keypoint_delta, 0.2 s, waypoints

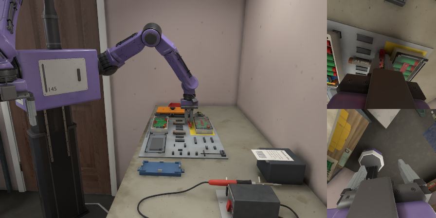R -418 210 588, 0 100 0, -70 0 -72, 94. L 141 413 1231, -1 100 0, 100 1 2, 15. Base. Camera 439, 0 27 96, 100 1 0

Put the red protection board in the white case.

R500500500 L499484500496500499505500501 B500500500
